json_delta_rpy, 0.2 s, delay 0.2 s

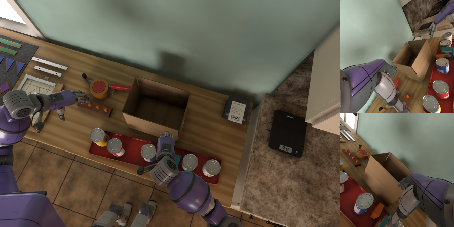R 408 -119 288, 1 0 -100, 97 26 1, 96, tips 15 -12 123, 21 106 124, 4 106 125, -13 107 122. L 434 261 374, 0 -1 -100, -85 53 -1, 96, tips 16 12 123, 21 -106 124, 4 -107 126, -13 -107 122. Base. Camera 247 -196 1219, 33 10 -94, 32 -95 1

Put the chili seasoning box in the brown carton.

{"base": {"forward": 2.5, "left": 0.3, "turn_left": 0.0}}
